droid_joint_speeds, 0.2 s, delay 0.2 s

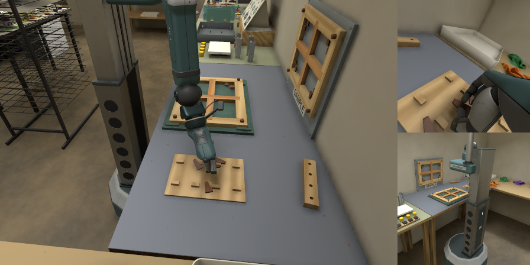R joints 60 86 82 -28 24, 369 -489 830, 25 5 -97, 19 -98 0, 7, tips 17 28 107, 19 56 107, 6 44 66. Torso joints 900. Base. Camera 370 -999 1366, -7 78 -62, 99 10 1

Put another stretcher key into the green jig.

[-0.22, -0.16, 0.56, -0.42, -0.10, 0.95, 0.000, 0.000, 0.000, 0.000, 0.000, 0.000, 0.000, 0.000, 0.000, -0.001, 0.000, 0.000, 0.00]
